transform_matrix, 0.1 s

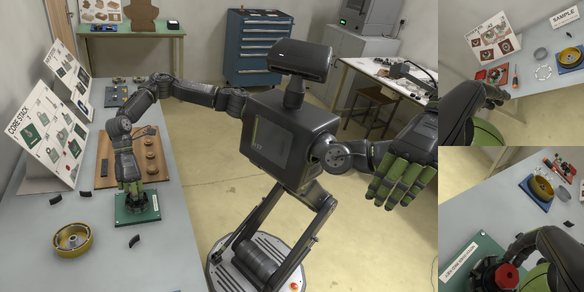R 500 -214 70, 0 0 -100, 27 96 -1, 41, tips 15 19 125, 24 75 125, 6 75 125, -10 40 66, -21 39 59. L 281 403 438, 0 0 -100, -100 0 0, 96, tips 15 12 123, 21 -106 124, 4 -106 125, -13 -107 122, -28 -104 102. Base. Camera 804 495 774, -57 -60 -56, -76 65 7
right matrix: -0.962 0.272 -0.004 0.500 0.272 0.962 -0.004 -0.214 0.003 -0.005 -1.000 0.070; gripper: 0.041; thumb: 0.015 0.019 0.125; index: 0.024 0.075 0.125; middle: 0.006 0.075 0.125; ring: -0.010 0.040 0.066; little: -0.021 0.039 0.059
left matrix: 0.001 -1.000 0.000 0.281 -1.000 -0.001 0.000 0.403 0.000 0.000 -1.000 0.438; gripper: 0.096; thumb: 0.015 0.012 0.123; index: 0.021 -0.106 0.124; middle: 0.004 -0.106 0.125; ring: -0.013 -0.107 0.122; little: -0.028 -0.104 0.102
base: 0.000 0.000 0.000

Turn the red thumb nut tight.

right matrix: -0.986 -0.169 -0.002 0.499 -0.169 0.986 -0.006 -0.214 0.003 -0.006 -1.000 0.071
